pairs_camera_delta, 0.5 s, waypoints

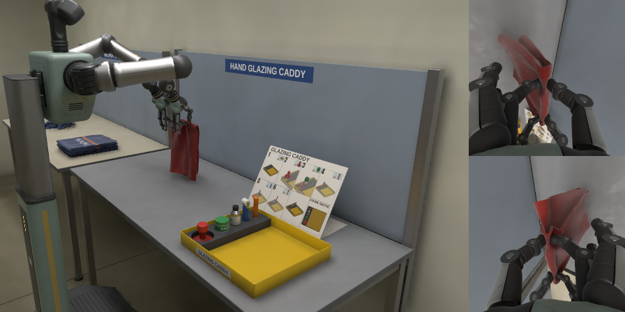R -239 -177 2024, 35 68 65, -67 66 -34, 3, tips 0 -8 144, 23 77 145, 0 12 145, -23 78 145. L -316 -201 2107, 47 73 50, 63 -67 38, 2, tips 0 7 143, 23 -78 145, 0 -13 146, -23 -87 141. Base. Camera 772, 1 -95 -30

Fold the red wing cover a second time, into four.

R: position x=-39 y=+91 z=-4 rotation rx=-3.4 ry=-1.0 rz=+5.7 grip=-3 thumb thumb_x=+0 thumb_y=+23 thumb_z=-14 index index_x=+0 index_y=+0 index_z=+0 middle middle_x=+0 middle_y=-35 middle_z=-23 ring ring_x=+0 ring_y=+0 ring_z=+0 | L: position x=-39 y=+90 z=-3 rotation rx=-3.7 ry=-0.3 rz=+5.8 grip=-2 thumb thumb_x=+0 thumb_y=-22 thumb_z=-13 index index_x=+0 index_y=+0 index_z=+0 middle middle_x=+0 middle_y=+37 middle_z=-23 ring ring_x=+0 ring_y=-3 ring_z=-1 | base forward=+0 left=+0 turn_left=+0.0
